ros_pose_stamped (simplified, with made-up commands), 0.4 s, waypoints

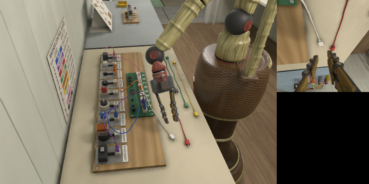R 329 452 101, -32 53 -79, -92 -38 12, 27. Base. Camera 349 1179 807, 13 -78 -62, -99 -15 -1
pose: {position: {x: 0.3288, y: 0.4517, z: 0.1007}, orientation: {x: -0.775, y: 0.542, z: 0.298, w: 0.131}}
gripper: {position: 0.0271}
base: {forward: 0.0000, left: 0.0000, turn_left: 0.000}

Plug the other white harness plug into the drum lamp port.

pose: {position: {x: 0.3229, y: 0.4691, z: 0.0622}, orientation: {x: -0.849, y: 0.435, z: 0.267, w: 0.135}}
base: {forward: 0.0000, left: 0.0001, turn_left: 0.000}
